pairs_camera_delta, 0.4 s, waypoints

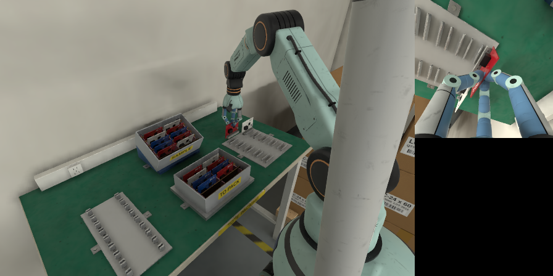R 116 -70 1064, 1 83 55, -69 -39 61, 0, tips 0 -8 146, 5 4 145, -5 4 146. Base. Camera 627, -1 -84 -54

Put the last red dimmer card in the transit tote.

position x=-14 y=-29 z=-71 rotation rx=-0.1 ry=+0.0 rz=+0.0 grip=+31 thumb thumb_x=+0 thumb_y=+25 thumb_z=-17 index index_x=-29 index_y=-18 index_z=-26 middle middle_x=+28 middle_y=-18 middle_z=-27 | base forward=+0 left=+0 turn_left=+0.0
